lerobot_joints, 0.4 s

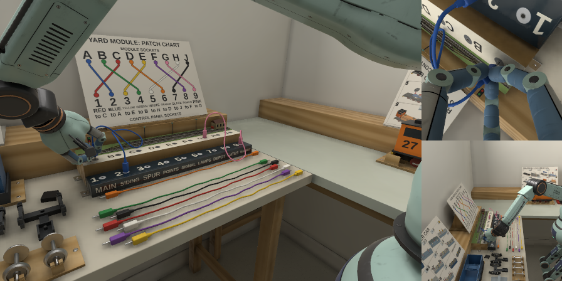R joints -37 53 74 -63 59 1, 595 249 88, 51 -50 -70, 34 86 -37, 5, tips 0 -12 145, 4 2 143, -12 7 145. Torso joints 271. Base. Camera -39 349 326, 76 -56 -33, -58 -81 4
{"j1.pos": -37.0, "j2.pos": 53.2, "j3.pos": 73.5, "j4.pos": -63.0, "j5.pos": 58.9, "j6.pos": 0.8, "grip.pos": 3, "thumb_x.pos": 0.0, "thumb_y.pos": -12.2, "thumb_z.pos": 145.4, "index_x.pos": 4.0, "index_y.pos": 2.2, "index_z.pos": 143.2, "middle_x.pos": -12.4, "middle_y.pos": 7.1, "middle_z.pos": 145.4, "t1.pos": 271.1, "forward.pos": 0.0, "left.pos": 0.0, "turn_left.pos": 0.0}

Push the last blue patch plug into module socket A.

{"j1.pos": -36.9, "j2.pos": 53.6, "j3.pos": 73.5, "j4.pos": -63.2, "j5.pos": 58.6, "j6.pos": 1.0, "grip.pos": 0, "thumb_x.pos": -1.0, "thumb_y.pos": -2.4, "thumb_z.pos": 140.6, "index_x.pos": -1.5, "index_y.pos": -0.5, "index_z.pos": 139.7, "middle_x.pos": -1.6, "middle_y.pos": -0.9, "middle_z.pos": 139.4, "t1.pos": 271.0, "forward.pos": 0.1, "left.pos": 0.0, "turn_left.pos": 0.0}
